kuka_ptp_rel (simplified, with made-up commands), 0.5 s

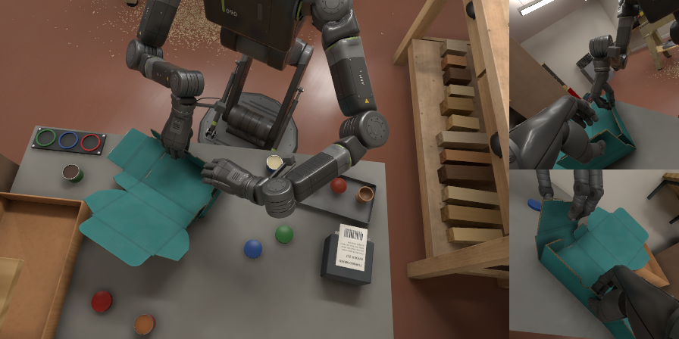R joints 42 12 -52 113 11 -101 51, 447 -9 49, 1 0 -100, 100 9 1, 0, tips 15 44 122, 20 57 124, 4 55 123, -13 53 121, -27 56 109. L joints 64 43 -55 78 122 -77 -70, 495 145 131, -4 -38 -92, 9 92 -38, 36, tips 15 -21 124, 21 -72 125, 4 -72 125, -12 -73 121, -27 -75 109. Torso joints 282. Base. Camera 776 341 1009, -36 -13 -92, -44 89 4

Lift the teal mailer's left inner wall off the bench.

R: PTP_REL {A1 -0.01, A2 -0.04, A3 -0.05, A4 -0.05, A5 -0.05, A6 0.01, A7 0.02}
R: SET_thumb({thumb_x 0.0, thumb_y -1.1, thumb_z 1.0})
R: SET_middle({middle_x -0.1, middle_y 1.1, middle_z 1.0})
R: SET_ring({ring_x 1.0, ring_y -3.8, ring_z -1.0})
L: PTP_REL {A1 0.99, A2 -2.30, A3 -1.35, A4 2.32, A5 -1.79, A6 3.02, A7 3.83}
L: GRIP(34.2)
